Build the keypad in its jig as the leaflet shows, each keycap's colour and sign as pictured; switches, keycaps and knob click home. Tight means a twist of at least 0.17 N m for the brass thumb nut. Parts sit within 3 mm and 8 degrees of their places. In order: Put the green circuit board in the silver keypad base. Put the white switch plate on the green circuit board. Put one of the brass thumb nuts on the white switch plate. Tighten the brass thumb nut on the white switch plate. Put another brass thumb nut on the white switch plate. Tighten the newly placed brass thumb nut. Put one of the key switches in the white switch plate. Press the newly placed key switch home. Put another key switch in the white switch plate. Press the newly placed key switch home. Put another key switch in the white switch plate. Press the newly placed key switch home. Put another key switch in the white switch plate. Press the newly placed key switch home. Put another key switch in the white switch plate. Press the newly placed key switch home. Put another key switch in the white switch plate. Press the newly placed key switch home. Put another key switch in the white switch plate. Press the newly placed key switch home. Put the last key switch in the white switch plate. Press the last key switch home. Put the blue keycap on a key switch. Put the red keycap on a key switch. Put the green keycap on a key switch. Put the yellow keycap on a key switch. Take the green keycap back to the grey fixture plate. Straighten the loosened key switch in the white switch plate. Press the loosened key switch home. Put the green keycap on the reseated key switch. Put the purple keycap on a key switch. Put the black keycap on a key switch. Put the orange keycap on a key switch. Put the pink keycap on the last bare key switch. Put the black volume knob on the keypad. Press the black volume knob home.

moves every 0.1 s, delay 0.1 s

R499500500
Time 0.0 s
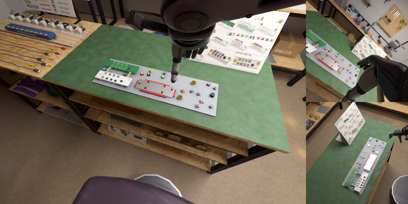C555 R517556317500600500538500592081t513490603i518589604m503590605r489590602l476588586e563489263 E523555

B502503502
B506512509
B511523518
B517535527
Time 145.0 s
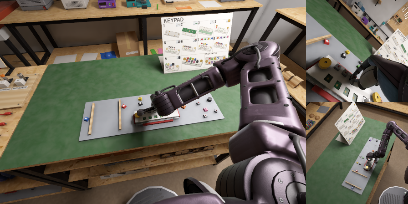C552 R502626340499600505486495599004t512528605i514549606m505538554r492535549l482534545e566552323 E476552

R499503499
R499502499
Rt503509497r500501499l500501499
hold
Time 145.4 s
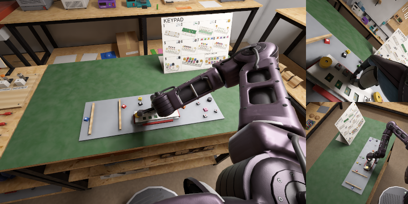C552 R502626340499600505486495599003t512528605i514550606m505538554r492535549l482534545e565553323 E476552

hold
Rt501504499i500495498
Rt499500500i500499500r500499501l500499501
Rt499498500i500502500
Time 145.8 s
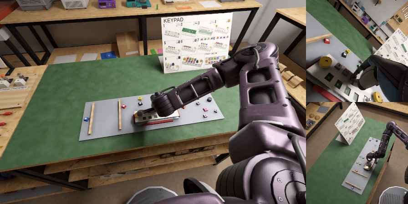C552 R502626340499600505486495599004t513528605i513550606m505538554r492536548l482535544e565553323 E476552

Rt500495500i500504500
Rt500493500i499506499m500500502r500500501l500500501
Rm500499504r500499502l501499502
Rt501494500i500502499m500500504r500498503l501499503
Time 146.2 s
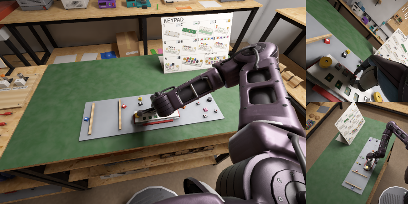C552 R502627340499600505486495599009t512525604i513555606m505538555r492535550l481534545e565553323 E476552

Ri500499500m500499505r500498503l500500502
R500497499t501496501m500499504r500500502l500500501
R500490499r500500502l500500501
R500487496499501500500t500500501m500500502
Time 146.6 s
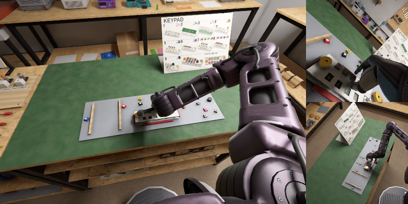C552 R502626340499600505486495599013t513520604i513555606m505536561r492533553l482533547e566553323 E476552

R500490490496500500500t500503500l500500501
R501496488495500499500t500504500r500500501l500500501
R501500490r500501501l500500501
R500504494r500501501l501499502
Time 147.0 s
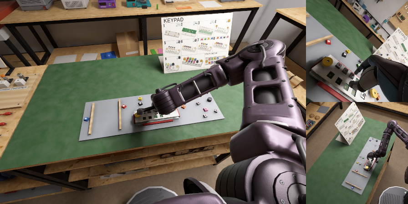C552 R502623337500600500486500599011t513523605i513555606m505536562r492533554l482533549e567551323 E476552

R500507497
R500509499
R501512499499500500500
R502514499
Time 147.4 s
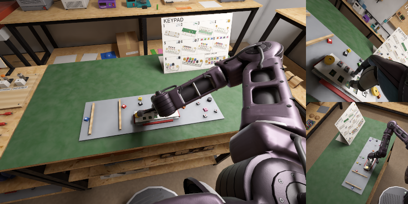C552 R502624336499600501486499599009t513524605i513554605m505537562r492534555l483532550e567552323 E476552

hold
Ri499502501
Ri499503501
hold
Ri499504501
R501511498t499498500i499507502
